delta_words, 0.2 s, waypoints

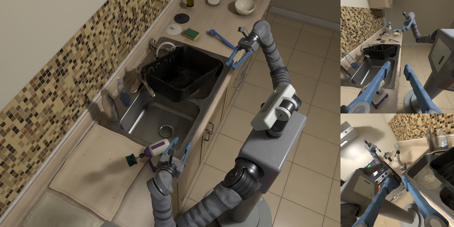R 268 1173 1062, -65 34 -68, -56 39 73, 30. L 6 1158 609, 33 37 87, 89 19 -42, 42. Camera 1526, -3 83 55, 100 4 0

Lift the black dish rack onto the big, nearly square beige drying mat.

R right 1 down 76 away 126 tipnear 1 cw 19 tipright 9 close 1 L left 25 down 13 away 173 tipnear 8 ccw 20 tipright 3
